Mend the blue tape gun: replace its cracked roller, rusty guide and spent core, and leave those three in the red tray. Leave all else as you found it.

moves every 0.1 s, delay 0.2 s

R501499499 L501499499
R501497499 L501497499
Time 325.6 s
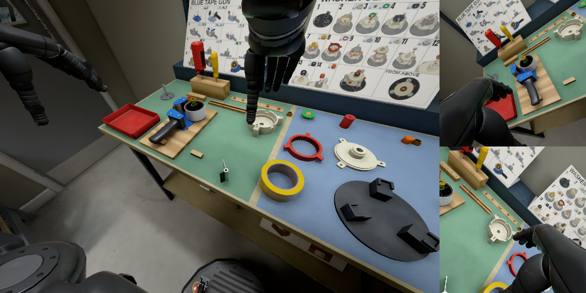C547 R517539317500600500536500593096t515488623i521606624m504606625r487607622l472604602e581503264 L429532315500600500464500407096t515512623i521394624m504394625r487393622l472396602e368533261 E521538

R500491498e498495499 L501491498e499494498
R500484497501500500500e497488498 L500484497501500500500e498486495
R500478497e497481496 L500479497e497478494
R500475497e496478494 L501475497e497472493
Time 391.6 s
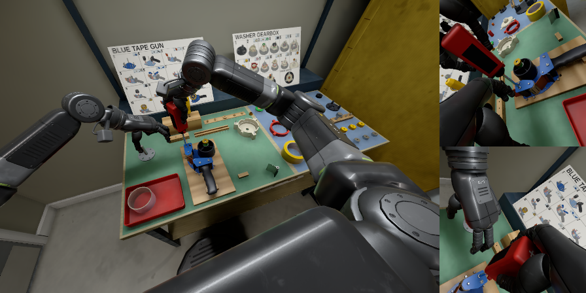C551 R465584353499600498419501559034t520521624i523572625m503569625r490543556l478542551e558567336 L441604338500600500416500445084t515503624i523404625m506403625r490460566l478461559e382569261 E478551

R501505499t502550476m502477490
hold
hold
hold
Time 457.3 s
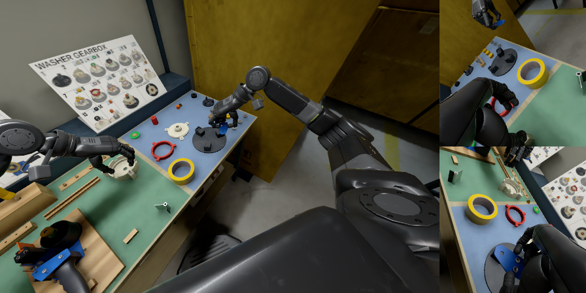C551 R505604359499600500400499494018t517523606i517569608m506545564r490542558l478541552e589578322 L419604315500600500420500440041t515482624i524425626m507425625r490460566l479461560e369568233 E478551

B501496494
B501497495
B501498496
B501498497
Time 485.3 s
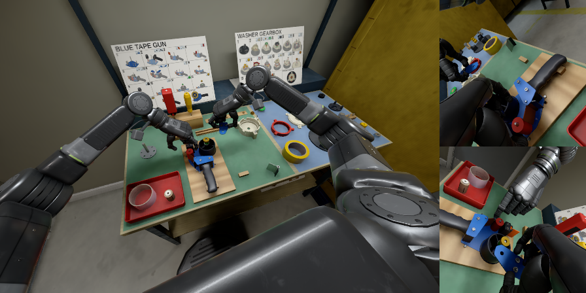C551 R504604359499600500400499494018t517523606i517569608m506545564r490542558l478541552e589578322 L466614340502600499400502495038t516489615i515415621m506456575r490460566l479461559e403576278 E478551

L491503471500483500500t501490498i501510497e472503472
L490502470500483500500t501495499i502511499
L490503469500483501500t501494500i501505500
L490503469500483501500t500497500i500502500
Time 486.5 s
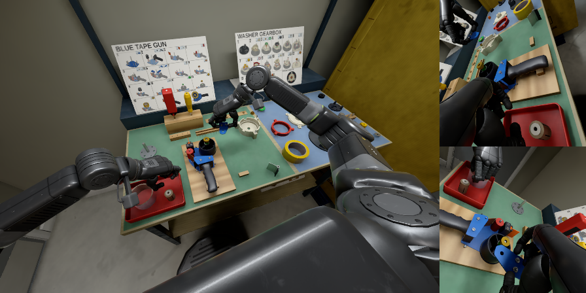C551 R504604359499600500400499494018t517523606i517569608m506545564r490542558l478541552e589578322 L455619307500600501427501432013t517474606i517434608m506456574r490460566l479461559e376580244 E478551

L498509492500496500500t500499501i500498501r500500501l500500501
L499506496
hold
hold
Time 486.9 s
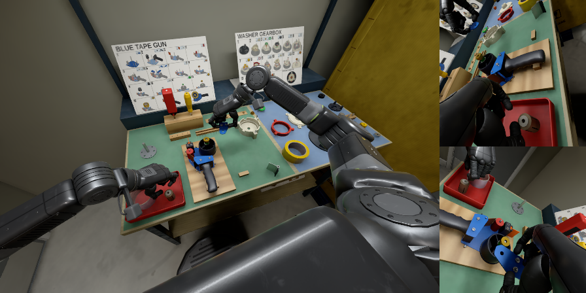C551 R504604359499600500400499494018t517523606i517569608m506545564r490542558l478541552e589578322 L454623303500600500433500426011t517471606i518435607m506456574r490460566l479461560e375582239 E478551

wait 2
L500508499i500501500
L499516500
L499517500
L500512499
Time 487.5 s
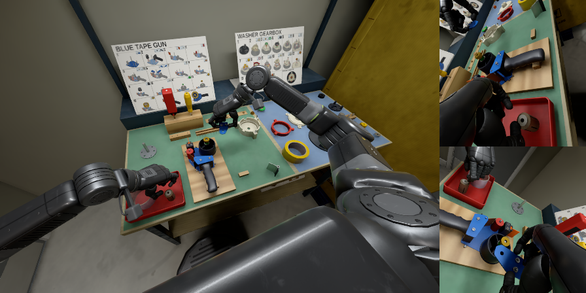C551 R504604359499600500400499494018t517523606i517569608m506545564r490542558l478541552e589578322 L454624303500600500433500426011t517471607i518434608m506456574r490460566l478461560e375583238 E478551

L500509499
L500508499
L500505499
hold
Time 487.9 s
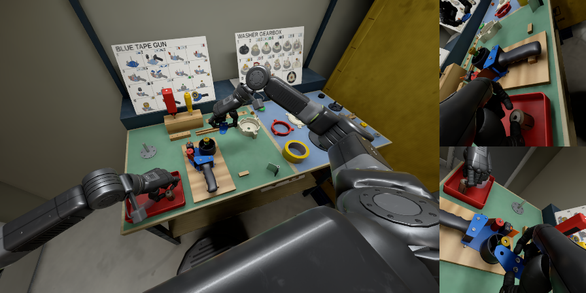C551 R504604359499600500400499494018t517523606i517569608m506545564r490542558l478541552e589578322 L454630303500600500433500426011t517471607i518435608m506456574r490460566l478461560e376585237 E478551

hold
hold
Li499499500
L500500499
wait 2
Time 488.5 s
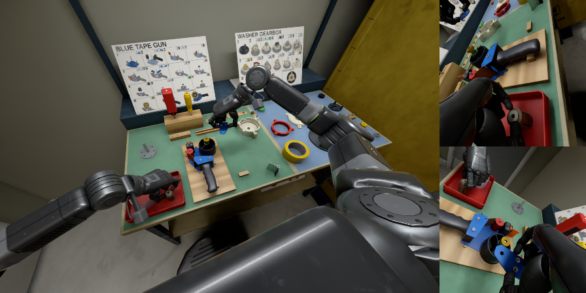C551 R504604359499600500400499494018t517523606i517569608m506545564r490542558l478541552e589578322 L454632303500600500433500426010t517471607i518435608m506456574r490460566l478461560e376586237 E478551

L500500499
Lt500497500i500502500
L500501499t500495500i500505501
hold
Li501505501
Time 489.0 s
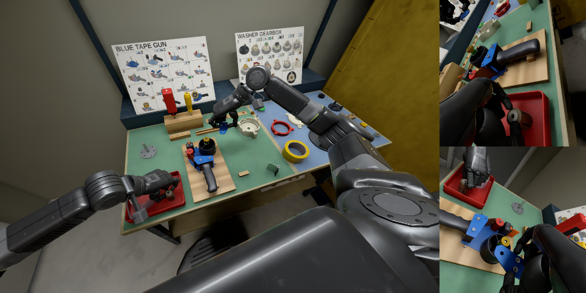C551 R504604359499600500400499494018t517523606i517569608m506545564r490542558l478541552e589578322 L454632303500600500433500426010t517471607i518435607m506456574r490460566l478461560e376586237 E478551

L499500499t500501499i500501499
Lt500499498i500503498m500500498r500500498l501500498
Lt500498498i500503498m500500497r500500497
Lt501496499m500500497l501500497
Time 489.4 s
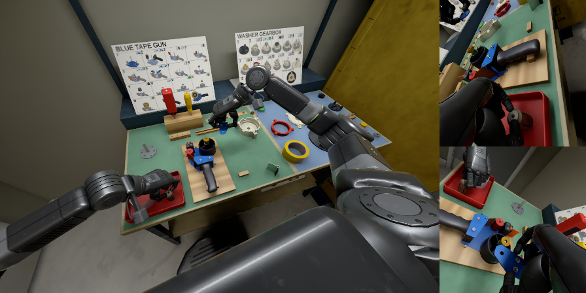C551 R504604359499600500400499494018t517523606i517569608m506545564r490542558l478541552e589578322 L454632303500600500433500426006t517469607i518439608m506456574r490460566l478461560e376586237 E478551

Li501504499m500500497r500500497
L500500499m500500497r500500497l501500497
Lm500500497r500500497
Lm500500497r500500497l500500498
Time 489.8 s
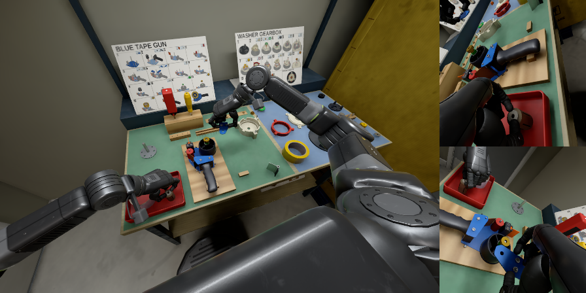C551 R504604359499600500400499494018t517523606i517569608m506545564r490542558l478541552e589578322 L454632303500600500433500426006t518468606i518439608m507456570r490460563l479461557e376586237 E478551

hold
Lm500500497r500499498l500499498
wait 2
L500496498r500499499l500499499
L500491498
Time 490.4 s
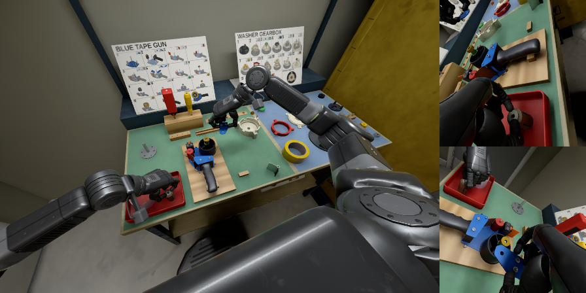C551 R504604359499600500400499494018t517523606i517569608m506545564r490542558l478541552e589578322 L454632303500600500433500426006t518468606i518439608m507456566r490459559l479460553e376586237 E478551

L500483499
L500477500m500499499r499499499
L501473504
L503473509
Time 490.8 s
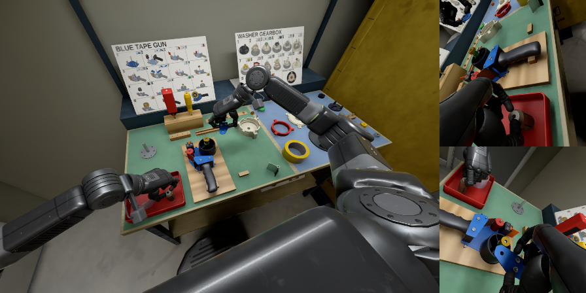C551 R504604359499600500400499494018t517523606i517569608m506545564r490542558l478541552e589578322 L454629303500600500433500426006t518468607i518439608m507456565r490459558l479459552e376585237 E478551

L508480523500499500500
L512489537499497500500
L516496547499497500500
L517497551500497500500
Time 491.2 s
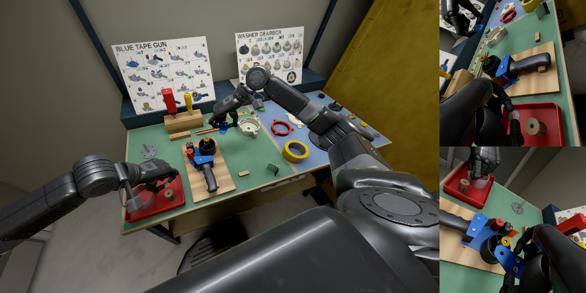C551 R504604359499600500400499494018t517523606i517569608m506545564r490542558l478541552e589578322 L455619308500600500433500426006t518468607i518439608m507455564r490458557l478459552e377582244 E478551

L517498552501497500500
L516498551501497500500
L515500546501497500500
L513502540
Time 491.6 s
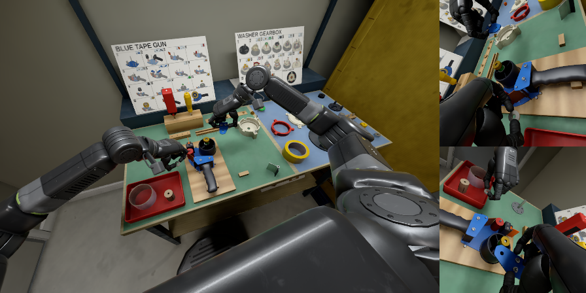C551 R504604359499600500400499494018t517523606i517569608m506545564r490542558l478541552e589578322 L462618328500600499436499423006t518468607i518439608m507455564r490458557l478459552e387583261 E478551

L508509528501498500500
L504513516
L501511506
hold
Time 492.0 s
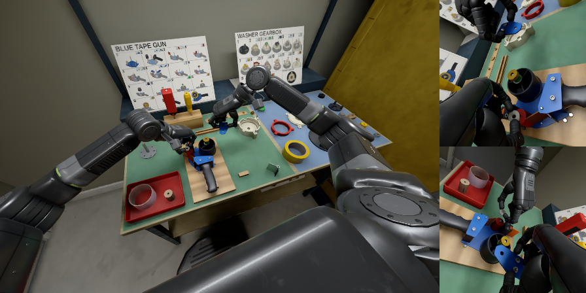C551 R504604359499600500400499494018t517523606i517569608m506545564r490542558l478541552e589578322 L467619345500600499439499421006t518468607i518439608m507455564r490458557l478459552e398582272 E478551

hold
L500499499501500500500
hold
L500500499
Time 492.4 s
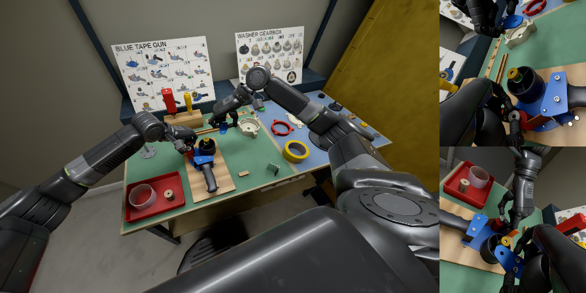C551 R504604359499600500400499494018t517523606i517569608m506545564r490542558l478541552e589578322 L468622347500600499439500421006t518468607i518439608m507455564r490458557l478459552e399584272 E478551

L499503500e499498500
L498506501
L498507501
L499507500501499500500
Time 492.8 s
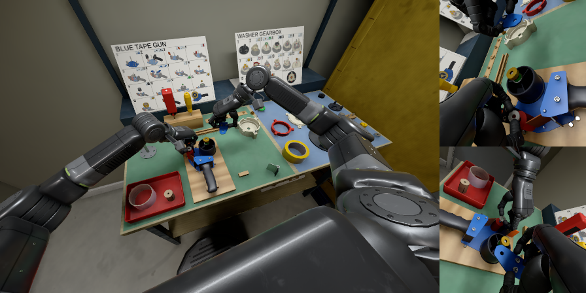C551 R504604359499600500400499494018t517523606i517569608m506545564r490542558l478541552e589578322 L468623348500600500439500421006t518468607i518439608m507455564r490458557l478459552e399584272 E478551

L499506499
L499507498t500498499i500502499
L499507498t500499500i500501500
L500504499t500501500i500499500
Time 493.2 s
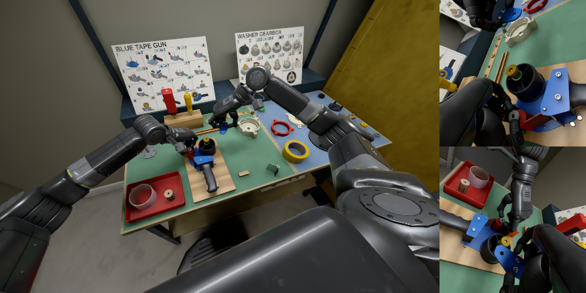C551 R504604359499600500400499494018t517523606i517569608m506545564r490542558l478541552e589578322 L468625348500600501440501420006t518468606i518439608m507455564r490458557l478459552e399584272 E478551

Lt500502500i500498500
Lt500505500i500495500m500500502r500500501l500500501
Lt500505501i500494501
Li499495501
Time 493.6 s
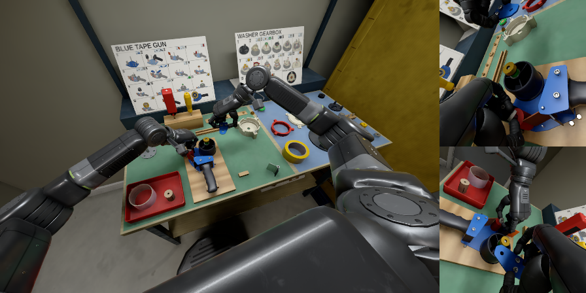C551 R504604359499600500400499494018t517523606i517569608m506545564r490542558l478541552e589578322 L468627348500600501440501420007t518469606i518439607m507455564r490458557l478459552e400585272 E478551

Li499496500
hold
hold
Li500498501
